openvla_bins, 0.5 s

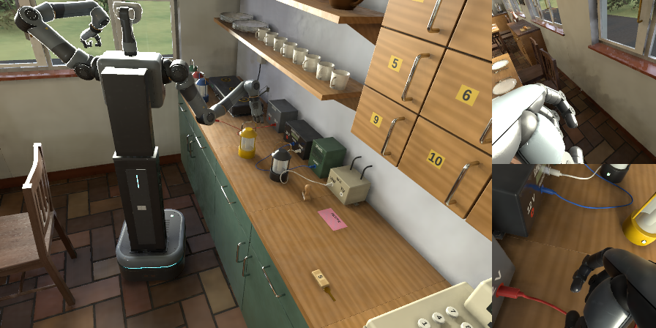R 90 -279 2011, 14 51 85, 5 85 -52, 12, tips 17 26 107, 26 66 109, 6 44 75, -13 40 67. L -874 -671 1826, -6 51 86, 99 -7 11, 13, tips 17 -26 107, 26 -67 109, 6 -44 75, -13 -40 67. Base. Camera 1892, 7 -82 -57

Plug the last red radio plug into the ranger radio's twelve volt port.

119 127 131 120 81 78 33 128 128 128 128 128 128 128 128 128 128 128 128 128 128 128 128 128 128 35 128 128 128 128 128 128 128 128 128 128 128 128 128 128 128
